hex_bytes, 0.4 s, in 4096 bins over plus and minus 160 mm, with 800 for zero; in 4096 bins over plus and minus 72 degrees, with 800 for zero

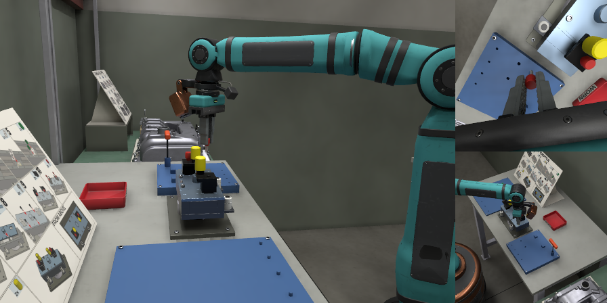R -51 198 968, 0 100 0, -48 0 -88, 16. Camera 1241, 1 23 97, 100 -3 0

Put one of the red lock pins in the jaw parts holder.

640542AF27F5807800FFF
